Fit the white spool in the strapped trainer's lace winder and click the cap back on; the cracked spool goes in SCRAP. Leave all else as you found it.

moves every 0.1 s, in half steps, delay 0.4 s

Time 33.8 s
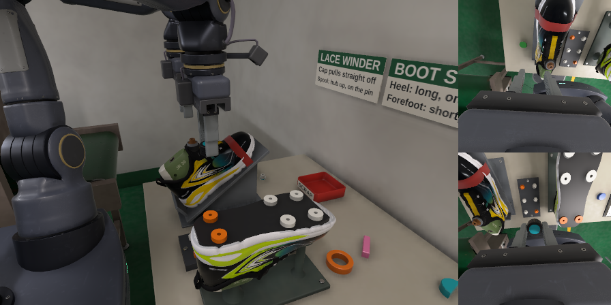C525 R488547359500600500533500406031e454472290 L473546403500600500533500406040e396475400

hold
L499500499
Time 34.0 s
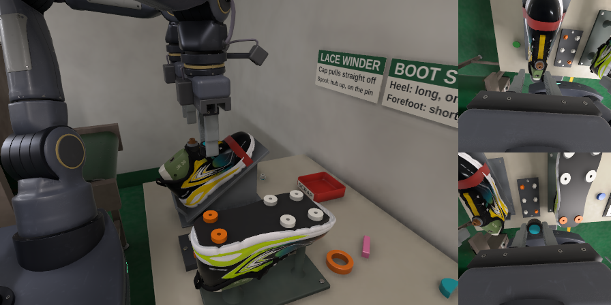C525 R488547359500600500533500406031e454472291 L474547399500600500533500406040e397476405

R499500499
hold
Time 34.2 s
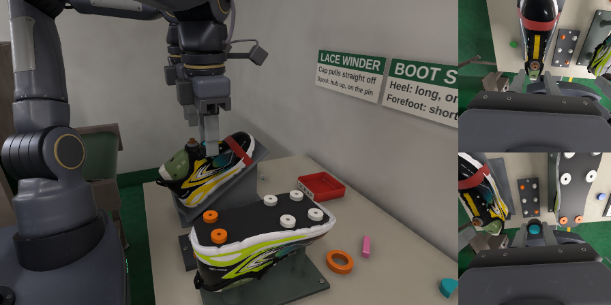C525 R488547359500600500533500406031e454472291 L475547397500600500533500406040e399479410

hold
hold
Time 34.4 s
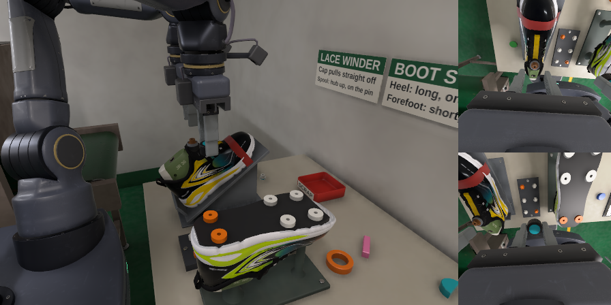C525 R488547359500600500533500406031e454472291 L475547397500600500533500406040e399479410

hold
hold
L497516497500500500491
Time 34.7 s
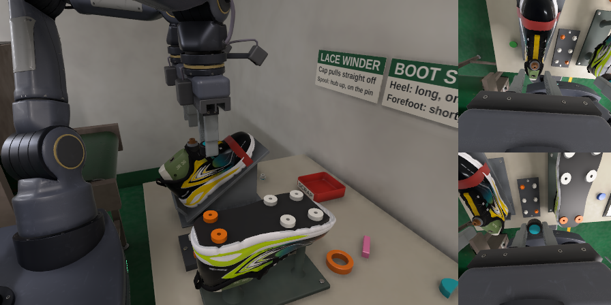C525 R488547359500600500533500406031e454472291 L475547397500600500533500406040e399479410

L496534496500500500488
L497540497
L497534497
L497530497
